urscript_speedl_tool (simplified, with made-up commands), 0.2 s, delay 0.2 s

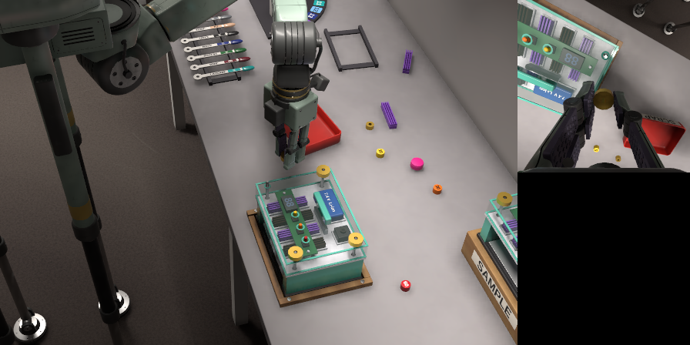R 56 969 963, 0 100 0, -67 0 75, 23. Base. Camera 1135, 0 73 68, 100 0 0

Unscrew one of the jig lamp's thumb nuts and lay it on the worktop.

speedl(in_tool([-0.214, 0.021, 0.047, 0.00, 0.00, 0.72]), a=5)
rq_move(225)
set_base([0.000, 0.000, 0.00])
